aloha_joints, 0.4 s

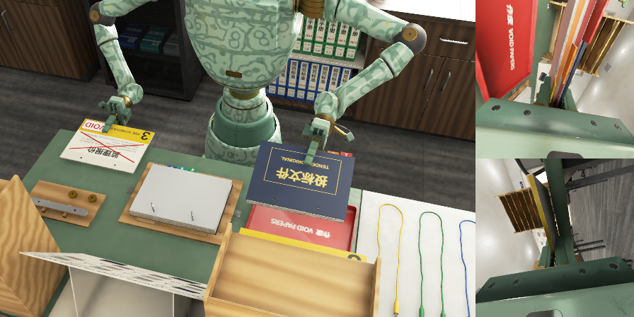R joints 12 63 -66 96 -64 -73 75, 433 -382 11, 100 1 -1, -1 -1 -100, 5. L joints 92 72 -123 121 -20 -55 47, 542 321 171, 96 -13 -23, 23 0 97, 17. Torso joints 325. Base. Camera 1404 352 1147, -64 -17 -75, -26 97 0
[1.608, 1.263, -2.150, 2.110, -0.348, -0.967, 0.820, 0.15, 0.206, 1.095, -1.159, 1.680, -1.116, -1.280, 1.302, 0.04, 0.325, 0.000, 0.000, 0.000]

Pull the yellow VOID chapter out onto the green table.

[1.600, 1.264, -2.146, 2.112, -0.367, -0.980, 0.837, 0.00, 0.203, 1.083, -1.160, 1.661, -1.132, -1.290, 1.321, 0.00, 0.326, 0.000, 0.000, 0.000]
